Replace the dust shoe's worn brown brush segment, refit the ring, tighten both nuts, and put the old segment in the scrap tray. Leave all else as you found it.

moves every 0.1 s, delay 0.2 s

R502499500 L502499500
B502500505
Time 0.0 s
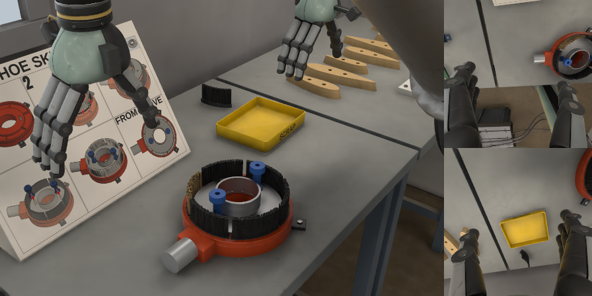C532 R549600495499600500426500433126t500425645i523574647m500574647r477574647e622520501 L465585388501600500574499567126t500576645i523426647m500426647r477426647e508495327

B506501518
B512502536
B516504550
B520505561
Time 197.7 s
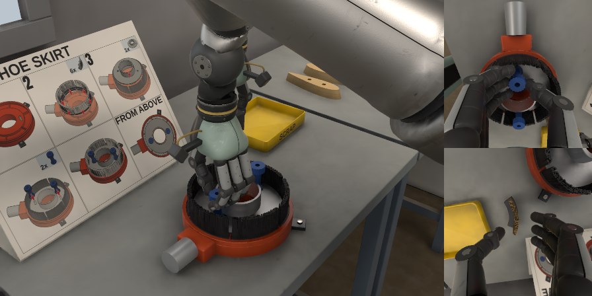C532 R505626476495600494435492424042t500469645i523528646m500530647r477529646e571524507 L502629418500600500439500579022t500519645i523487645m500479647r477486645e492513357

L502499498500553500500t500493497i500499501m500510497r500498500e500499501
L501499498500554501500t500495499i500497502m500509498r500497501e498503500
L502500498500554500500t500497499i500496501m500508498r500496501
L501500498500554500500t500498499i500496501m500507498r500496501e499501500
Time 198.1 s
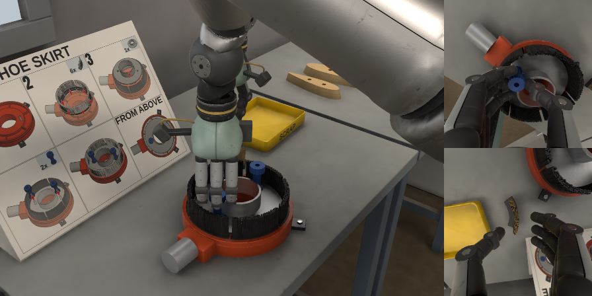C532 R505626476495600493435492424042t500469645i523528646m500530647r477529646e571524507 L502629419500600500513500599023t500519645i523490644m500478647r477488645e492511358

L501499499500554501500t500498499m500506498r500497501e498502500
L500500499501554501500m500507498
L501500499500554500500t500494498i500501500m500508498r500501500
L501499499500553500500t500491497i500503499m500510497r500503499
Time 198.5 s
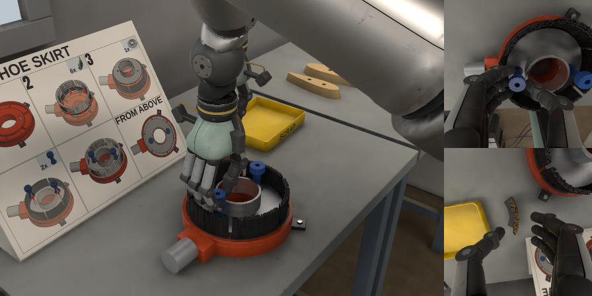C532 R505626476495600494435492424042t500469645i523528646m500530647r477529646e571524507 L502629418500600500580500560023t500520645i523486646m500479647r477484646e492512358

L501499499500550500500t500488496m500510497e508490507
L501499499500531500500t500490497
L500499498t500491497
Lt500493498i500499500m500508498
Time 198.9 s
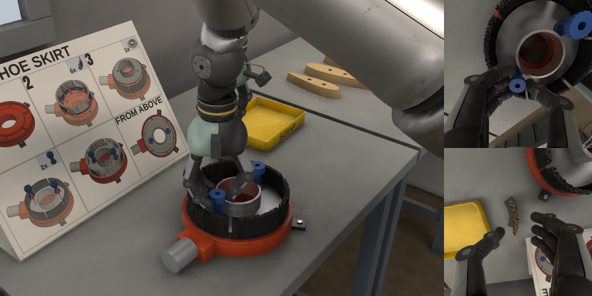C532 R505626476495600493435492424042t500469645i523528646m500530647r477529646e571524507 L502629419501600500598499480022t500520645i523488645m500480647r477486645e495508360

Lt500495499m500507498r500499501
R500500498t500502500i500499500m500498500r500499500 Lt500497499m500505499
R500505498t500505500i500495500m500494500r500496500 Lt500498499m500502499r500499500
R500512498501499500500 L499498497t500500499i500501500m500499500r500500499
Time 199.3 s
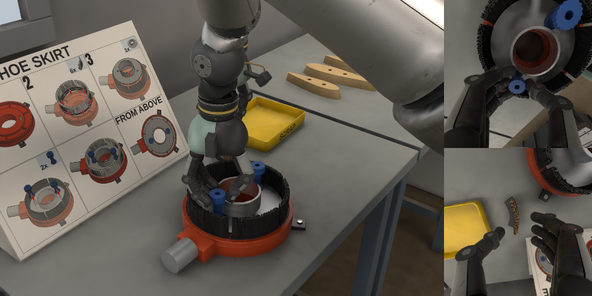C532 R505626476495600493435492424042t500469645i523528646m500530647r477529646e571524507 L502629419501600500597499476022t500520645i523487645m500480647r477486645e495508360

R500516498t500505500i500495500m500494500r500496500 Li500499500
R500517497t500505500i500495500m500494500r500496500 L500496498t500500499m500499500r500499500
R500515498t500505500i500496500r500496500 L501490499i500498500m500499500r500498500
R500512499i500497500r500496500 L501483499t500502500i500497500m500497500r500496500
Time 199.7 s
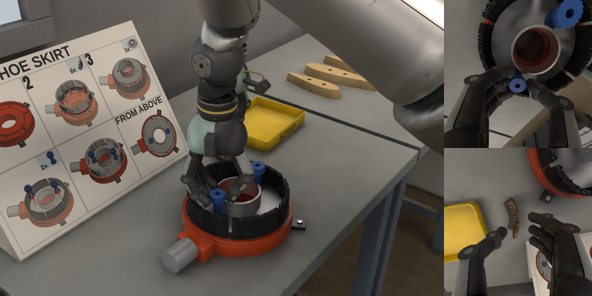C532 R505631475495600494436493424033t500474645i523524646m500524647r477525646e569527507 L502629418501600500597499476025t500522645i523487645m500479647r477486645e495507360

R501511499t500504499m500497499r500498500 L500475499t500506500i500491501m500494500r500492501
R501509499t500512496i500494499m500493498r500495499 L500470496500496500500t500510500i500487501m500491499r500488501
R501505499t500501500i500499500m500500499r500499500 L497471488500485500500t500512500i500485501m500490499r500486501
Rt500498501m500502500 L494476479500474500500t500512500i500485501m500489500r500486501
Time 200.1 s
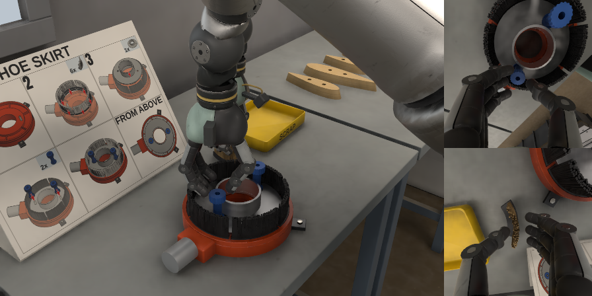C532 R504637475495600494436493424023t500478645i523520646m500520647r477521646e568530507 L502622418501600500597499477029t500523645i523483645m500476647r477482645e497504357

L490481470500463500500t500510500i500488500m500491500r500488500
L488485465500456500500i500492500m500495500r500492500e491509458
L487486463500453499500
L488487464500455499500
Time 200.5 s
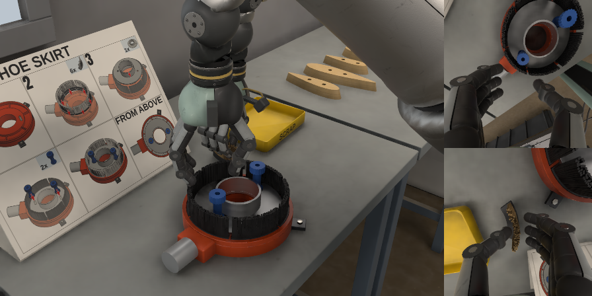C532 R504639475495600494436493424021t500480645i523518646m500519646r477519646e567531507 L499612410500600500599500512054t500536645i523466647m500464647r477466646e498500344

L490488469499460500500
L493490474499466500500e497512472
L495492481499476500500e496512480
L496495487499485500500
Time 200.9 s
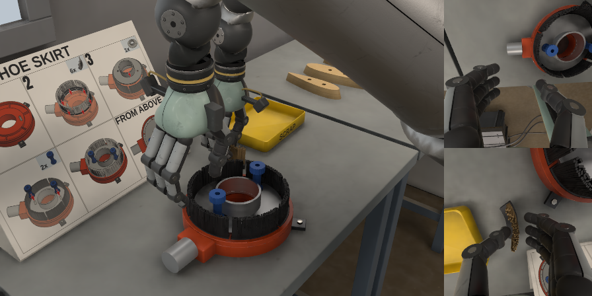C532 R504639475495600494436493424022t500479645i523519646m500519646r477520646e567531507 L493606395500600501570499571059t500539645i523463646m500462647r477462646e496504325

R501500500 L499497494500492500500
L501499499
hold
hold
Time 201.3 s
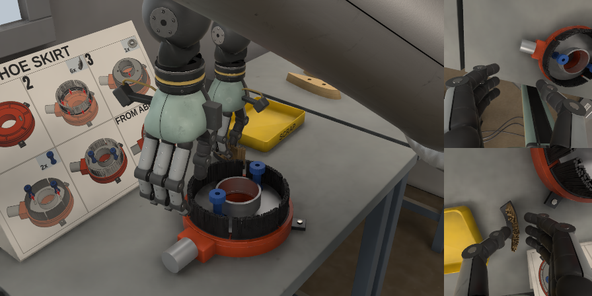C532 R504639475495600494436493424023t500479645i523519646m500519646r477520646e567531507 L491604389500600500549500587059t500539645i523463646m500462647r477462646e496507318

hold
hold
Rt500503500i500497500m500498500r500498500
Rt500505500i500496500m500496500r500496500
Ri500496500
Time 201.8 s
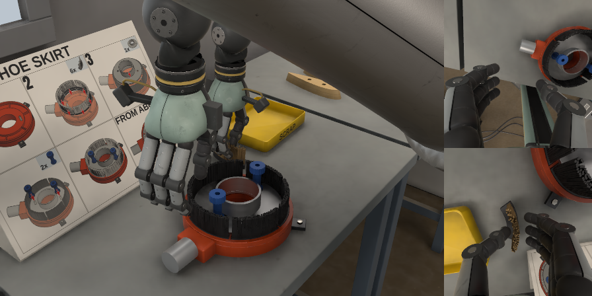C532 R504639475495600494436493424022t500479645i523519646m500519646r477519646e567531507 L491604389500600500549500587059t500539645i523463646m500462647r477462646e496507318

Rt500505500i500496500m500496500r500496500
Rt500505500i500496500m500496500r500496500
Rt500505500i500496500r500496500
Rt500505500i500495500m500496500r500496500
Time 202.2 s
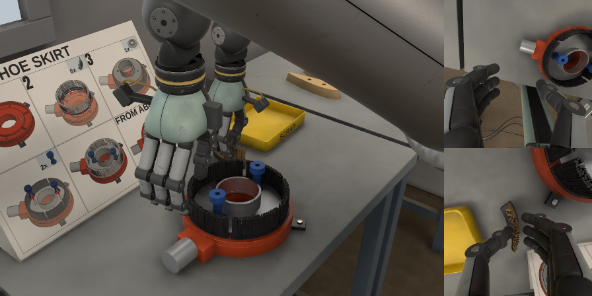C532 R504639475495600494436493424013t500484645i523514646m500515646r477515646e567531507 L491604389500600500549500587059t500539645i523463646m500462647r477462646e496507318

Rt500505500i500495500m500496500r500496500
Rt500505500i500495500r500496500
Rt500500499i500495500m500501500r500496500
Rt500499499i500498500r500496500
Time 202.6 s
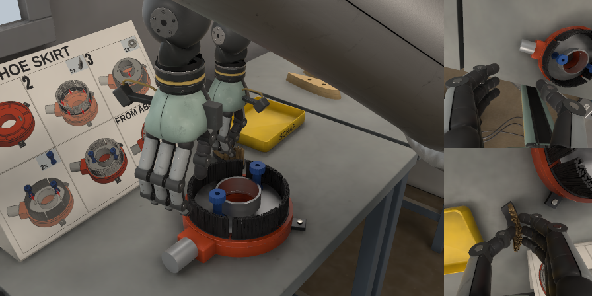C532 R504639475495600494436493424005t500489645i523509647m500512646r477511646e567531507 L491604389500600500549500587059t500539645i523463646m500462647r477462646e496507318

Rt500504498i500499499m500498499r500499499
Rt500511496i500498498m500496499r500498499
Rt500515494i500495497m500493498r500497498
Rt500514494i500494497r500495498
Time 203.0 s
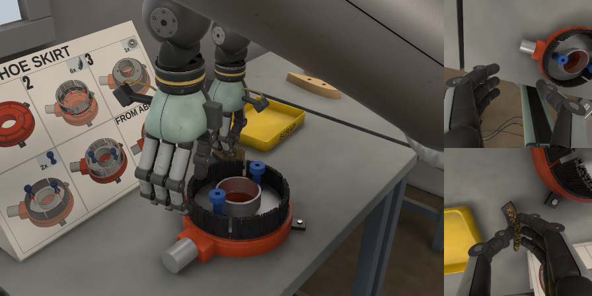C532 R504639475495600494436493424005t500488645i523507647m500512646r477509646e567531507 L491604389500600500549500587059t500539645i523463646m500462647r477462646e496507318

R501497500t500519490i500489496m500489496r500490496
R501493500t500527483i500484493m500484493r500485493
R501489500t500528483r500484493
R501487500m500484493
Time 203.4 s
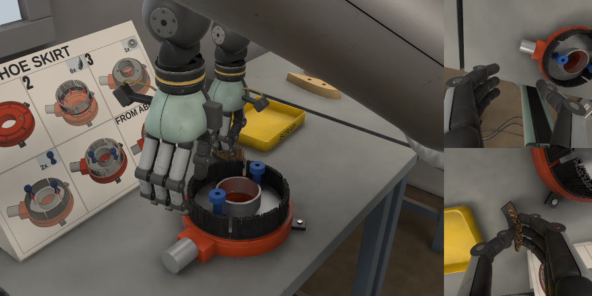C532 R504638475495600494436493424002t500491644i523507646m500511646r477509646e567531507 L491604389500600500549500587059t500539645i523463646m500462647r477462646e496507318

R501486500r500485493
R501487500e502491498
R501490500
hold
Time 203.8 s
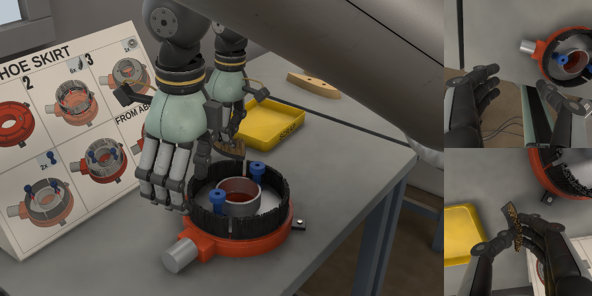C532 R504633475495600494436492424001t500492644i523507646m500511646r477509646e569529507 L491604389500600500549500587059t500539645i523463646m500462647r477462646e496507318

hold
hold
R501490500
R502480501
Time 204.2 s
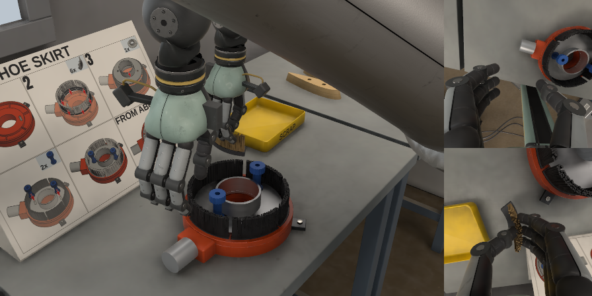C532 R504631475495600494436493424001t500492644i523507646m500511646r477509646e569527507 L491604389500600500549500587059t500539645i523463646m500462647r477462646e496507318

R505476507
R510479516499500500500
R517487529499500501500
R522495540499500501500e531498519
